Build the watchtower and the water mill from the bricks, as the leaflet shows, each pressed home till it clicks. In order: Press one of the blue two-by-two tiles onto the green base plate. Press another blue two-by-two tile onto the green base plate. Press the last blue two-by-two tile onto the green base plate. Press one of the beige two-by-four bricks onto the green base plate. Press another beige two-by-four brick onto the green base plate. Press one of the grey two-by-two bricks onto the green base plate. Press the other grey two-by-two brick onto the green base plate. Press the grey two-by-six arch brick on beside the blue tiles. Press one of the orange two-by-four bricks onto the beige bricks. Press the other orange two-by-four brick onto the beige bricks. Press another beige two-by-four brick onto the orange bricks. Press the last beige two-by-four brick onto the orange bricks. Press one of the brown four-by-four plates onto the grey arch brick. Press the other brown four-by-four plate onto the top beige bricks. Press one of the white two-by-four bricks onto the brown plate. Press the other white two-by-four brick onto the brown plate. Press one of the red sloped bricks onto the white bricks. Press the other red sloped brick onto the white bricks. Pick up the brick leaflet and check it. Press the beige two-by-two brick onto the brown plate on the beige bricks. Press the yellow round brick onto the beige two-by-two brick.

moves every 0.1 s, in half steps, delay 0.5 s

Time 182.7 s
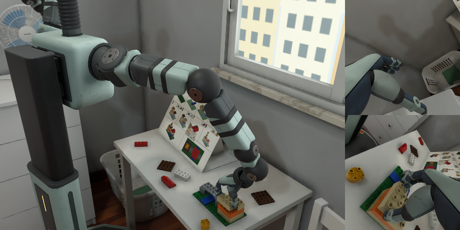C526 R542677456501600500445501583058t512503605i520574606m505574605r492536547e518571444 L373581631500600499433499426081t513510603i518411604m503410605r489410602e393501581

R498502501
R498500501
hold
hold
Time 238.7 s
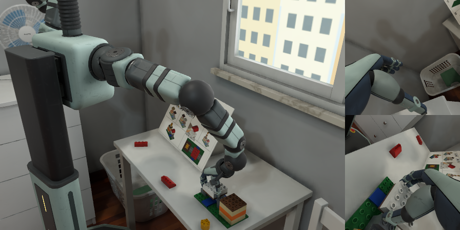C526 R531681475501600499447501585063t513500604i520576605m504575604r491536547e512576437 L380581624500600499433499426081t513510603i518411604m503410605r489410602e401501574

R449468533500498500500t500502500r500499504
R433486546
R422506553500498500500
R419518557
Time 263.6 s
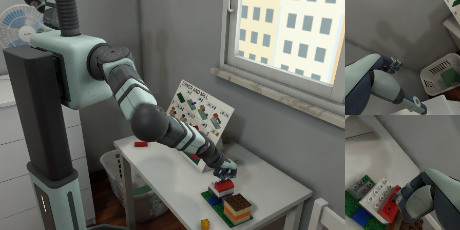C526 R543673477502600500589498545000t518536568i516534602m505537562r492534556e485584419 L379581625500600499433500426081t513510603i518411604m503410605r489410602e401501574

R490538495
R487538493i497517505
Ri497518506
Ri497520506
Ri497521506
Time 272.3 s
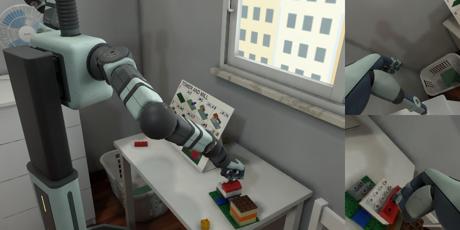C526 R549673476503600501593497536000t518536568i516533602m505537562r492534556e490584421 L379581624500600499433500426081t513510603i518411604m503410605r489410602e401501574

R491538486
R494538481i496525506
R495538478i496526506
Ri495527506
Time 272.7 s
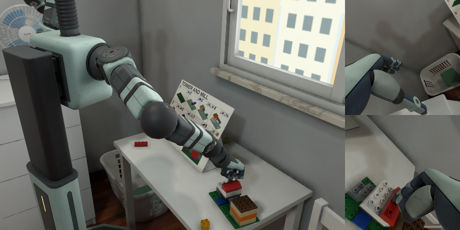C526 R549673477503600501593497537000t518536568i516532601m505537562r492534556e490584422 L378581625500600499433500426081t513510603i518411604m503410605r489410602e401501575

Ri495528506
Ri495529506
Ri495530506
R496526480i495530506
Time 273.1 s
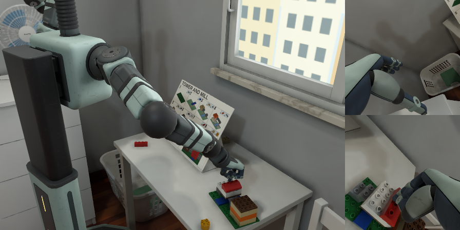C526 R549673477502600501593497537000t518536568i516533602m505537562r492534556e490584422 L378581625500600499433500426081t513510603i518411604m503410605r489410602e401501574

R493494485i495530506e484494490
R496474489i495530505e477492486
R501476497i497519501
Ri501495500
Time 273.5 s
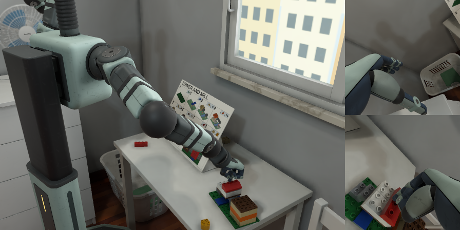C526 R549673477502600502593497537000t518536568i516533602m505537562r492534556e490584422 L378581625500600499433500426081t513510603i518411604m503410605r489410602e401501574

Ri503481498
Ri503479497
Ri502486497
hold
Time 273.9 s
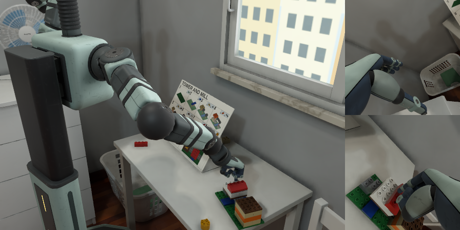C526 R549670475500600500593500537000t518537567i511563608m505537562r492534556e487583419 L381581624499600499433499426081t513510603i518411604m503410605r489410602e401501574

hold
hold
hold
hold
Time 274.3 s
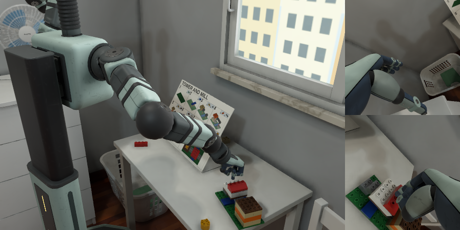C526 R548669475501600499593500537000t518537567i514543605m505537562r492534556e487583419 L380581625500600499433499426081t513510603i518411604m503410605r489410602e401501574

R498500501t499500504i500505501m500500502
Rt498496521i500519504m499502515
Rt496477535i501533503m499515533
Rt496457532i504542500m500542540
Rt497458518i504530498m501547529
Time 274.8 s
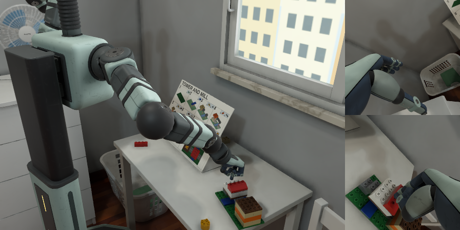C526 R548669475500600499593500537000t518537567i514541605m505537562r492534556e487583419 L380581625500600499433499426081t513510603i518411604m503410605r489410602e401501574

Rt498471503i505520496m501534512
Rt499487497m501521500
Rt500494498
Rt500501500i501500500m500501499
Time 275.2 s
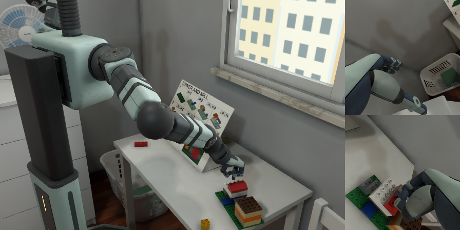C526 R548670475500600499593500537011t515528594i515562609m504542585r492534556e487583420 L380581625500600499433499426081t513510603i518411604m503410605r489410602e401501574

R497498499500494500500t500508501i500496500m500493500
R499498498500484500500t500512501i500492500m500489500
R501498497500472500500t500513501i500491500m500488500
R504500499500460500500t500512500i500493499m500489500
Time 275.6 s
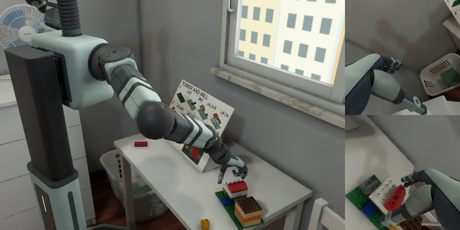C526 R548670475501600499593500537081t513492604i520587605m505586606r492534556e487583420 L380581625500600499433499426081t513510603i518411604m503410605r489410602e401501574

R504500501499452498500t500511500i500493499m500489500
R504498499499450498500t500512500i500492500m500489500
R504498499500448500500t500512500i500490500m500488500
R502498499500448500500t500504500i500489500m500495500
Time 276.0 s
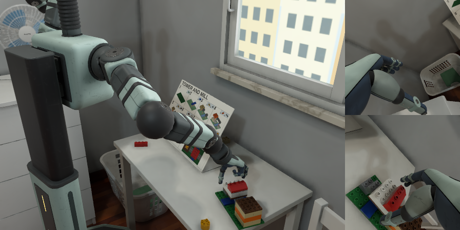C526 R549670475500600500590500544068t513499604i520581606m505580605r492534556e487582419 L380581625500600499433499426081t513510603i518411604m503410605r489410602e401501574

R502498499500448500500t500503500i500489500m500495500
R502498499499448498500t500502500i500495500m500497500
R502500499497450499500t500500499i500499500m500499500
R502498499498450501500t501511498i499495499m500494499r500500499
